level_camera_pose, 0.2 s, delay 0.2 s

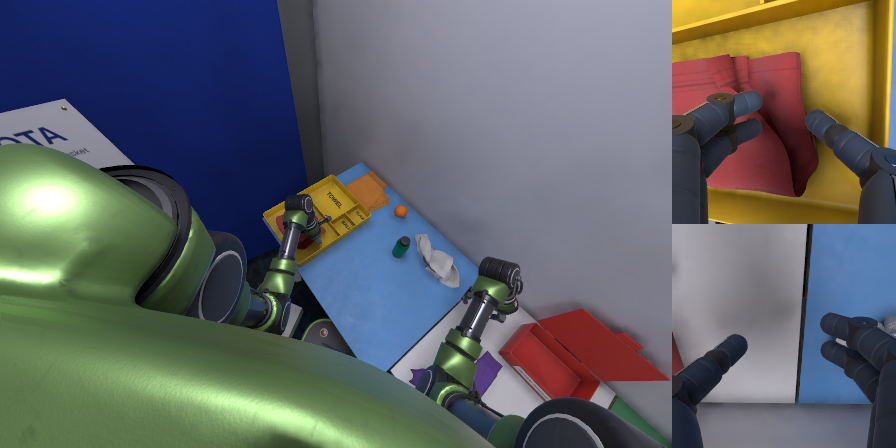R 486 812 134, 0 100 0, -68 0 73, 55, tips 0 -37 145, 12 35 146, -12 36 146. L -89 854 451, 4 93 37, 39 33 -86, 32, tips 0 25 145, 12 -24 146, -12 -24 146. Base. Camera 933, 0 87 50, 100 0 0
R621703283500600500432500573055t500500500i500500500m500500500 L478714363504593537539533414032t500500500i500500500m500500500 B500500500

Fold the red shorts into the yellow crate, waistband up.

R622703283500600500432500573055t500499500 L474716360504596526559519421034t500502500i500499501m500499500
